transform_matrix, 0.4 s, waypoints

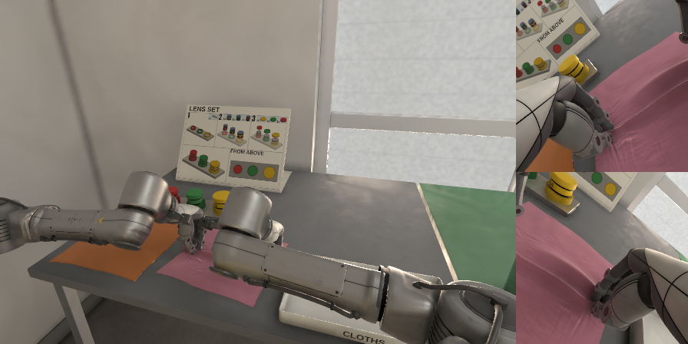R 631 -54 876, 2 0 -100, 100 2 2, 0, tips 17 43 133, 25 58 135, 7 59 134, -11 44 67. L 627 128 875, 2 0 -100, -100 -3 -2, 0, tips 17 -41 133, 25 -56 134, 7 -57 134, -11 -44 67. Base. Camera 135 -263 1338, 84 36 -40, 39 -92 -2
right matrix: -0.022 1.000 0.017 0.631 1.000 0.022 -0.001 -0.054 -0.001 0.017 -1.000 0.876; gripper: 0.000; thumb: 0.017 0.043 0.133; index: 0.025 0.058 0.135; middle: 0.007 0.059 0.134; ring: -0.011 0.044 0.067
left matrix: 0.026 -1.000 0.017 0.627 -1.000 -0.026 0.001 0.128 0.000 -0.017 -1.000 0.875; gripper: 0.000; thumb: 0.017 -0.041 0.133; index: 0.025 -0.056 0.134; middle: 0.007 -0.057 0.134; ring: -0.011 -0.044 0.067
base: 0.000 0.000 0.000

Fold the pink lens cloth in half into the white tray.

right matrix: -0.031 1.000 0.003 0.630 1.000 0.031 -0.001 -0.053 -0.001 0.003 -1.000 0.916; thumb: 0.017 0.045 0.132; index: 0.025 0.056 0.134; ring: -0.011 0.045 0.063
left matrix: 0.026 -1.000 0.003 0.625 -1.000 -0.026 0.001 0.129 -0.001 -0.003 -1.000 0.915; thumb: 0.017 -0.044 0.133; index: 0.024 -0.054 0.134; middle: 0.007 -0.055 0.134; ring: -0.011 -0.045 0.063
